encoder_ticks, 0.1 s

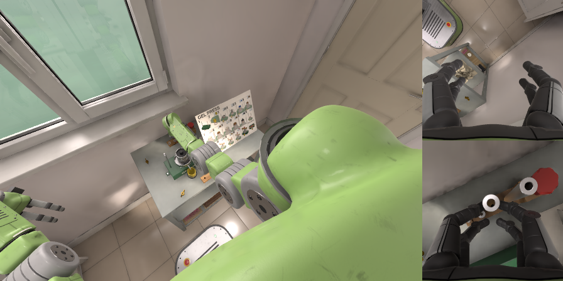R joints 1 29 22 33 149 71 -83, 718 -253 79, 40 -18 -90, -41 -91 0, 16, tips 18 -17 146, 18 15 146, -18 14 146, -18 -14 146. L joints 20 15 55 45 115 154 -39, 558 374 257, 0 0 -100, 69 73 0, 107, tips 18 62 147, 18 -61 147, -18 -62 147, -18 62 146. Torso joints 773. Base. Camera 93 -44 851, 47 -36 -81, -61 -79 0
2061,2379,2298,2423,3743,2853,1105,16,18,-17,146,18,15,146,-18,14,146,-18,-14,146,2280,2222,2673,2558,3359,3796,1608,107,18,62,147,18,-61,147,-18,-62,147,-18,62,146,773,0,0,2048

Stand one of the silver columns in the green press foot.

2061,2377,2303,2425,3742,2859,1101,0,18,-8,143,18,2,141,-18,2,141,-18,-2,141,2280,2222,2673,2558,3359,3796,1607,108,18,63,147,18,-62,147,-18,-62,147,-18,62,146,774,0,0,2048
